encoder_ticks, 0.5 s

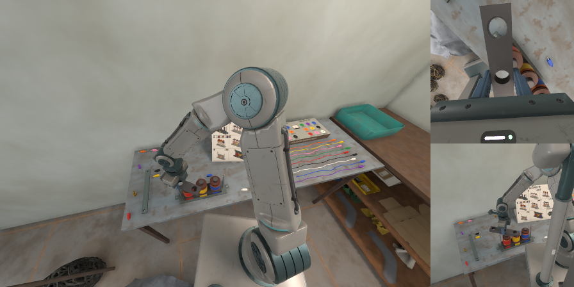R joints -24 29 40 122 -31 38 12, 284 350 190, 0 0 -100, 96 -29 0, 38. Torso joints 602. Base. Head 6 49. Camera 2 159 811, 66 7 -75, 10 -99 0
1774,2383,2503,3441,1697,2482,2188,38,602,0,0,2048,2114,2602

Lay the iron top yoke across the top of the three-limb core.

1916,2395,2554,3460,1645,2488,1899,26,602,0,0,2048,2115,2603
